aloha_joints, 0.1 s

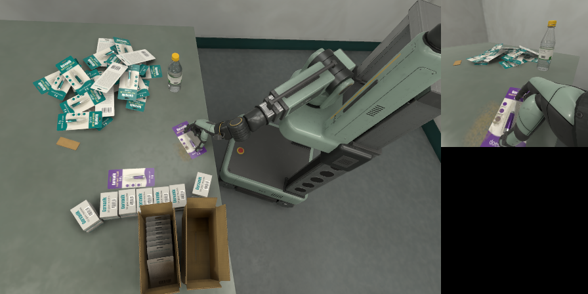R joints -49 76 12 12 -48 -54 123, 480 333 760, 35 41 -84, 76 -65 0, 56, tips 16 -2 124, 15 94 125, 6 44 74, -10 40 66. Torso joints 520. Camera 398 817 1731, -4 -45 -89, -95 -27 18
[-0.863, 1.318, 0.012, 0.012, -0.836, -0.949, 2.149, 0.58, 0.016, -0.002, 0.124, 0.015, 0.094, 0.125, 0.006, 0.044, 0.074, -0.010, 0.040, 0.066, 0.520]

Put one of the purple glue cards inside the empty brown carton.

[-0.863, 1.319, 0.012, 0.012, -0.835, -0.950, 2.148, 0.41, 0.015, 0.008, 0.125, 0.015, 0.085, 0.126, 0.006, 0.044, 0.072, -0.010, 0.040, 0.064, 0.520]
